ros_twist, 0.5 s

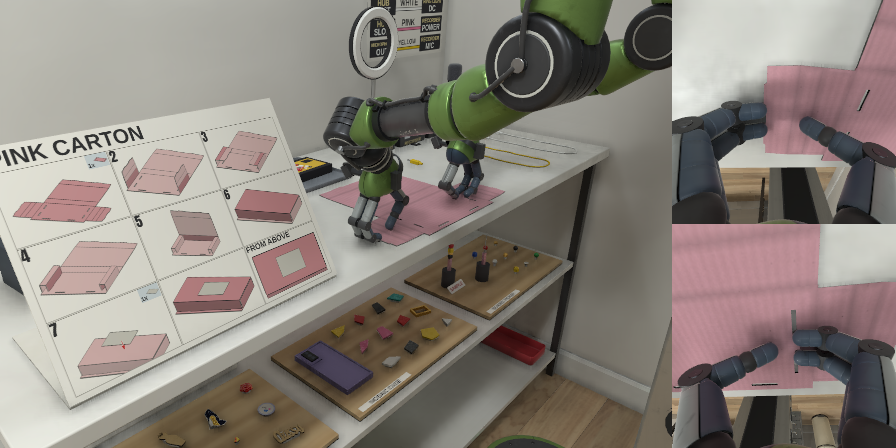R 403 -177 -2, 1 3 -100, -6 -100 -3, 13, tips 0 -14 125, 12 16 127, -12 16 126. L 418 84 2, 0 -8 -100, -6 -100 7, 31, tips 0 24 130, 12 -25 132, -12 -24 132. Base. Camera -123 840 429, 60 -69 -40, -76 -65 0

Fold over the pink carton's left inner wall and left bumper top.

right_twist: {linear: {x: 0.001, y: 0.001, z: 0.000}, angular: {x: 0.00, y: 0.00, z: 0.00}}
right_gripper: {position: 0.023}
right_thumb: {thumb_x: 0.000, thumb_y: -0.004, thumb_z: 0.002}
right_index: {index_x: 0.000, index_y: 0.000, index_z: 0.000}
right_middle: {middle_x: 0.000, middle_y: 0.000, middle_z: 0.000}
left_twist: {linear: {x: 0.001, y: 0.000, z: 0.010}, angular: {x: 0.41, y: -0.03, z: -0.01}}
left_gripper: {position: 0.017}
left_thumb: {thumb_x: 0.000, thumb_y: -0.002, thumb_z: -0.002}
left_index: {index_x: 0.000, index_y: 0.006, index_z: -0.003}
left_middle: {middle_x: 0.000, middle_y: 0.004, middle_z: -0.004}
cmd_vel: {linear: {x: 0.000, y: 0.000}, angular: {z: 0.000}}
